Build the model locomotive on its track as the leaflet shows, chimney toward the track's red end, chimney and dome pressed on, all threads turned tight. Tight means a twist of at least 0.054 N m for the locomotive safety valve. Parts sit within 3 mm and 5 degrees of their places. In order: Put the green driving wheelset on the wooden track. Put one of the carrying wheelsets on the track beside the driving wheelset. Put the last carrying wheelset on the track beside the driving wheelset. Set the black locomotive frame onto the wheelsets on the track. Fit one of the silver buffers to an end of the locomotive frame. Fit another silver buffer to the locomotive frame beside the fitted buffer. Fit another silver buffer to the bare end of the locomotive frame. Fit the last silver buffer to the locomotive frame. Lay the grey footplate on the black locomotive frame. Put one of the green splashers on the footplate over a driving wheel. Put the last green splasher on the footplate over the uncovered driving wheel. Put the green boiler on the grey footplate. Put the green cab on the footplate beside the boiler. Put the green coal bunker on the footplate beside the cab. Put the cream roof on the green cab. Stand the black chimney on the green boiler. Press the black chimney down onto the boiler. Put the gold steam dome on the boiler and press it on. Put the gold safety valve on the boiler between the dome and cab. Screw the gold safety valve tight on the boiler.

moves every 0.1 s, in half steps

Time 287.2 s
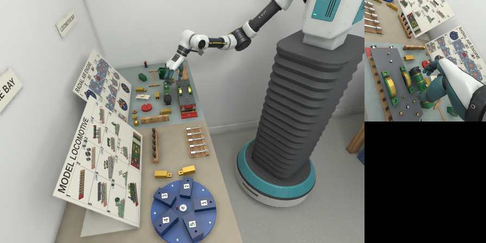C543 R478648494487599504426493434055t515512625i523582626m506583625r491540566l479539560e573619540

R474498507495538493500
R474496507495538493500
R474496507497538495500
R475496508497538495500
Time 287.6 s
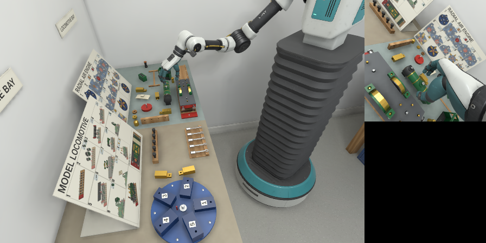C543 R472648495493600503410495456055t515512625i523582626m506583625r491540566l479539560e570618533

R477498507497536495500
R477502507497536495500
R479508507497532495500
R483514505497526495500
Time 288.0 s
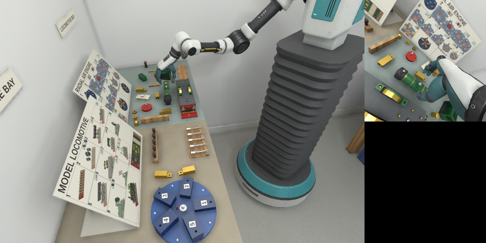C543 R467650497498600501402499480055t515512625i523582626m506583625r491540566l479539560e567616526

R489518504498518499500
R493520502500512500500
R502516501
R503504500
